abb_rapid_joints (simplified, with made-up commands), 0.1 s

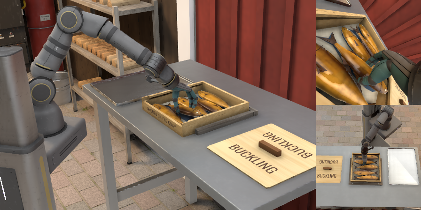R joints 50 27 -29 103 61 29 -83, 245 -470 898, -8 -11 -99, 75 -66 1, 44, tips 13 10 104, 18 67 106, 3 67 105. Torso joints 499. Base. Camera -1083 -807 1525, 87 29 -41, 29 -96 -5
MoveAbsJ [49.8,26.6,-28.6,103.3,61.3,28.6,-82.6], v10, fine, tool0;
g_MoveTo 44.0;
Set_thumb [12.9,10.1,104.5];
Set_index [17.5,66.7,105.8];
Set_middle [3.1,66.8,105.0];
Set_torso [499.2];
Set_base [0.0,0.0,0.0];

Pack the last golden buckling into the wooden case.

MoveAbsJ [49.8,26.5,-28.7,103.3,61.3,28.6,-82.5], v10, fine, tool0;
g_MoveTo 45.7;
Set_thumb [12.7,9.6,104.3];
Set_index [17.5,67.4,105.6];
Set_middle [3.1,67.6,104.8];
Set_base [0.0,0.1,0.0];
